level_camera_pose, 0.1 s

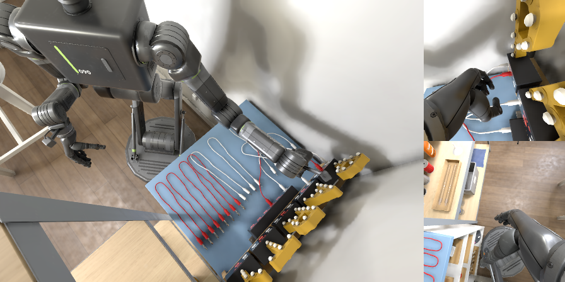R -443 819 239, 69 72 -12, -68 58 -45, 96, tips 15 -12 123, 21 106 124, 4 106 125, -13 107 122, -28 104 102. L 388 815 189, 27 92 -28, -56 -9 -82, 11, tips 17 -29 107, 18 -65 108, 6 -43 74, -10 -40 66, -22 -39 59. Base. Camera 940, 3 94 35, 100 -3 0
R389705310569572488432558455096t500500500i500500500m500500500r500500500l500500500 L597704297527592472444491418011t500500500i500500500m500500500r500500500l500500500 B500500500

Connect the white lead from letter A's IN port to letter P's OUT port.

L596704310532592478458494410011t500501500
